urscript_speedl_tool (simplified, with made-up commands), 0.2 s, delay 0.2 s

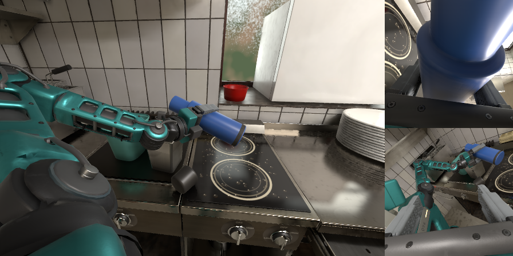R 256 12 -3, -70 19 69, 70 40 60, 94. L 55 197 483, 73 7 68, 28 -94 -20, 78. Camera 429, 0 43 90, 100 0 0

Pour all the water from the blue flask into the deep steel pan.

right: speedl(in_tool([0.000, 0.000, 0.000, 0.00, 0.00, 0.00]), a=5)
right: rq_move(0)
left: speedl(in_tool([0.002, 0.025, 0.000, -0.18, 0.03, -0.33]), a=5)
left: rq_move(92)
